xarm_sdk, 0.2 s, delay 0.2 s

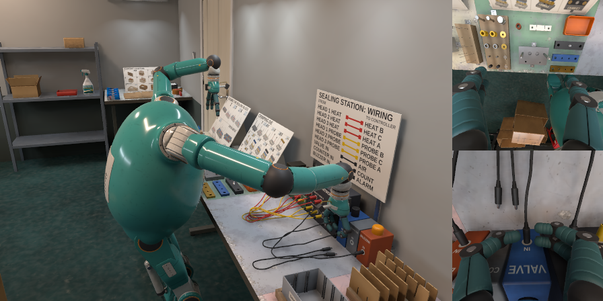R 534 -401 49, 5 0 -100, -2 100 0, 19, tips 0 -19 130, 12 18 131, -12 17 131. L 300 360 337, 0 0 -100, 0 -100 0, 126, tips 0 75 145, 12 -74 147, -12 -74 147. Base. Camera -164 -1268 733, 29 89 -34, 95 -31 1
right.set_servo_cartesian([534.2, -401.2, 49.4, -179.9, 2.9, -178.9])
right.set_gripper_position(131)
right.move_thumb(0.0, -18.9, 129.7)
right.move_index(11.5, 17.8, 130.9)
right.move_middle(-11.5, 17.4, 130.5)
left.set_servo_cartesian([300.1, 360.2, 336.5, 179.9, 0.0, 0.1])
left.set_gripper_position(850)
left.move_thumb(0.0, 75.1, 145.4)
left.move_index(11.5, -74.0, 146.6)
left.move_middle(-11.5, -74.0, 146.6)
base.move(0.0, 0.0, 0.0)

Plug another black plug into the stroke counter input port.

right.set_servo_cartesian([500.1, -427.1, 65.1, -186.0, 1.6, -188.5])
right.set_gripper_position(132)
right.move_thumb(0.0, -19.2, 129.6)
right.move_index(11.5, 17.6, 130.8)
right.move_middle(-11.5, 17.5, 130.4)
left.set_servo_cartesian([300.0, 360.2, 336.4, 179.9, 0.0, 0.1])
base.move(0.2, 0.0, 0.0)
